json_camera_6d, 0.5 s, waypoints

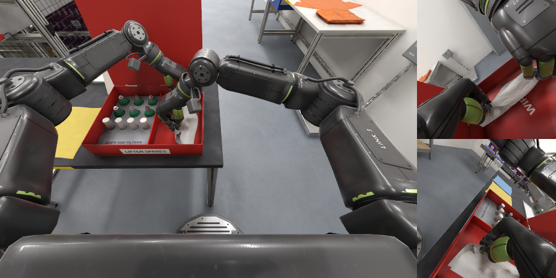R -114 -42 498, 0 58 82, -100 -2 1, 0, tips 15 38 125, 22 51 126, 5 51 126, -12 47 122, -28 49 110. L -113 -173 590, 1 57 82, -100 0 1, 0, tips 17 -45 121, 18 -56 127, 3 -43 123, -12 -47 122, -28 -49 109. Base. Head 0 55. Camera 471, 0 -57 -82
{"right": {"position": [-0.114, -0.042, 0.498], "rotation": [-0.023, 0.817, -0.576, -1.000, -0.021, 0.010], "gripper": 0.000, "thumb": [0.015, 0.038, 0.125], "index": [0.022, 0.051, 0.126], "middle": [0.005, 0.051, 0.126], "ring": [-0.012, 0.047, 0.122], "little": [-0.028, 0.049, 0.110]}, "left": {"position": [-0.113, -0.173, 0.590], "rotation": [-0.005, 0.823, -0.569, -1.000, -0.001, 0.008], "gripper": 0.000, "thumb": [0.017, -0.045, 0.121], "index": [0.018, -0.056, 0.127], "middle": [0.003, -0.043, 0.123], "ring": [-0.012, -0.047, 0.122], "little": [-0.028, -0.049, 0.109]}, "base": [0.000, 0.000, 0.000], "head": [0.000, 0.962]}

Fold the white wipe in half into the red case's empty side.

{"right": {"position": [-0.126, -0.037, 0.505], "rotation": [-0.023, 0.817, -0.576, -1.000, -0.020, 0.011], "gripper": 0.000, "thumb": [0.019, 0.071, 0.109], "index": [0.019, 0.031, 0.117], "middle": [0.005, 0.042, 0.121], "ring": [-0.012, 0.046, 0.122], "little": [-0.028, 0.049, 0.110]}, "left": {"position": [-0.126, -0.169, 0.598], "rotation": [-0.006, 0.822, -0.569, -1.000, -0.002, 0.007], "gripper": 0.000, "thumb": [0.019, -0.065, 0.111], "index": [0.020, -0.035, 0.118], "middle": [0.005, -0.039, 0.120], "ring": [-0.012, -0.047, 0.122], "little": [-0.028, -0.049, 0.109]}, "base": [0.000, 0.000, 0.000], "head": [0.002, 0.960]}
